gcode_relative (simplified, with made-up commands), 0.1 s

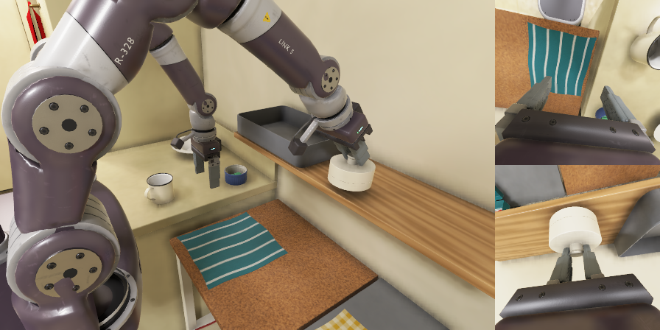R 587 -179 1212, 64 1 -77, -2 100 0, 24. L 416 198 1032, 0 0 -100, 0 100 0, 94. Base. Camera 99 -534 1473, 48 75 -46, 85 -53 0

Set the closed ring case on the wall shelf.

T1 G91 G1 X12.7 Y0.4 Z-2.0 A0.0 B0.0 C0.0 S15.4
